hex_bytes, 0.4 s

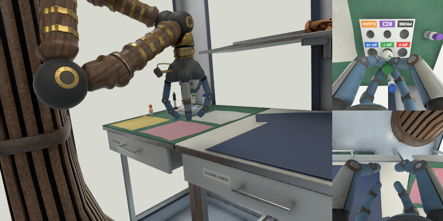R 58 154 796, 0 100 0, 9 0 100, 55, tips 0 -37 179, 37 0 179, 0 37 179, -37 0 179. L 142 153 1515, -1 100 0, -99 -1 10, 22, tips 0 20 178, 21 0 178, 0 -22 178, -21 0 178. Base. Camera 1083, -2 17 99, 99 11 0

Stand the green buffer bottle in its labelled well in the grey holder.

800800800800800800B898008008008008008008008008008008008007F77FD854800800800F63800800800800800800800800800800800800800800800
